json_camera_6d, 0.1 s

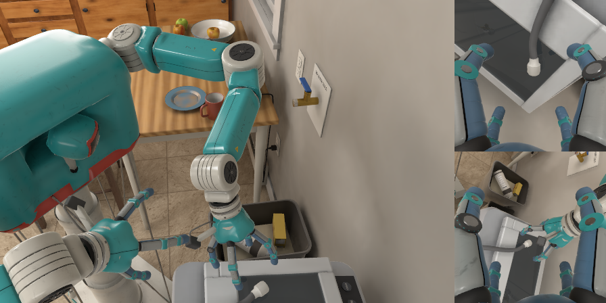R -141 144 640, 39 1 92, 92 4 -39, 126, tips 0 -73 123, 72 0 123, 0 72 123, -72 0 123. L 35 227 757, 27 88 38, -94 16 31, 110, tips 0 62 123, 62 0 124, 0 -62 124, -62 0 124. Camera 1740, -1 -72 -69
{"right": {"position": [-0.141, 0.144, 0.640], "rotation": [0.036, -0.999, -0.005, 0.922, 0.035, -0.385], "gripper": 0.126, "thumb": [0.000, -0.073, 0.123], "index": [0.072, 0.000, 0.123], "middle": [0.000, 0.072, 0.123], "ring": [-0.072, 0.000, 0.123]}, "left": {"position": [0.035, 0.227, 0.757], "rotation": [-0.212, 0.439, -0.873, -0.938, 0.159, 0.308], "gripper": 0.110, "thumb": [0.000, 0.062, 0.123], "index": [0.062, 0.000, 0.124], "middle": [0.000, -0.062, 0.124], "ring": [-0.062, 0.000, 0.124]}}

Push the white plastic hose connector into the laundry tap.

{"right": {"position": [-0.141, 0.144, 0.640], "rotation": [0.035, -0.999, -0.004, 0.922, 0.034, -0.386], "gripper": 0.126, "thumb": [0.000, -0.073, 0.123], "index": [0.072, 0.000, 0.123], "middle": [0.000, 0.072, 0.123], "ring": [-0.072, 0.000, 0.123]}, "left": {"position": [0.040, 0.243, 0.767], "rotation": [-0.212, 0.438, -0.874, -0.938, 0.159, 0.308], "gripper": 0.096, "thumb": [0.000, 0.057, 0.123], "index": [0.051, 0.000, 0.123], "middle": [0.000, -0.051, 0.124], "ring": [-0.051, 0.000, 0.123]}}
